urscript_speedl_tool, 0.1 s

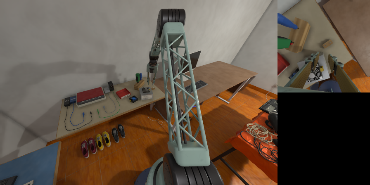R 154 649 975, 1 100 2, 97 0 -26, 42. Camera 796, 0 64 77, 100 0 0

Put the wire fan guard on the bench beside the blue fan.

speedl(in_tool([-0.202, -0.125, -0.079, 0.00, -0.01, -0.99]), a=5)
rq_move(194)
